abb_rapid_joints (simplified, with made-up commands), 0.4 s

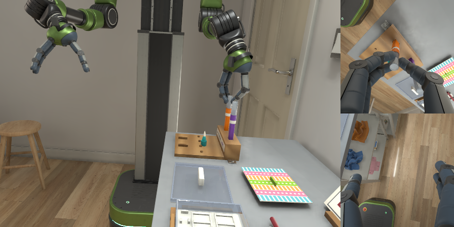R joints 22 7 90 52 -95 50, 580 -286 224, 54 13 -83, 19 -98 -3, 126, tips 0 -75 146, 12 74 147, -12 74 147. L joints -1 11 80 -27 -61 -129, 587 247 155, 2 -5 -100, 75 67 -2, 3, tips 0 9 144, 12 -11 145, -12 -11 146. Torso joints 830. Base. Camera 1399 35 330, -96 3 -28, 1 100 6
T_ROB_R: MoveAbsJ [22.4,6.6,90.2,52.1,-94.6,49.7], v10, fine, tool0;
T_ROB_R: g_MoveTo 126.1;
T_ROB_R: Set_thumb [0.0,-74.8,145.6];
T_ROB_R: Set_index [11.5,73.6,146.7];
T_ROB_R: Set_middle [-11.5,73.6,146.7];
T_ROB_L: MoveAbsJ [-0.9,10.8,80.0,-26.7,-61.4,-129.5], v10, fine, tool0;
T_ROB_L: g_MoveTo 3.0;
T_ROB_L: Set_thumb [0.0,9.2,144.1];
T_ROB_L: Set_index [11.5,-11.3,144.8];
T_ROB_L: Set_middle [-11.5,-10.7,145.6];
Set_torso [830.0];
Set_base [0.0,0.0,0.0];

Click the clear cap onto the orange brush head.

T_ROB_R: MoveAbsJ [22.4,6.5,90.5,52.1,-94.8,49.9], v10, fine, tool0;
T_ROB_L: MoveAbsJ [-1.1,10.2,81.9,-26.4,-62.8,-130.0], v20, fine, tool0;
T_ROB_L: g_MoveTo 0.0;
T_ROB_L: Set_thumb [0.0,-4.8,137.8];
T_ROB_L: Set_index [11.5,0.4,140.9];
T_ROB_L: Set_middle [-11.5,2.2,140.5];
Set_base [-0.1,-0.2,0.0];
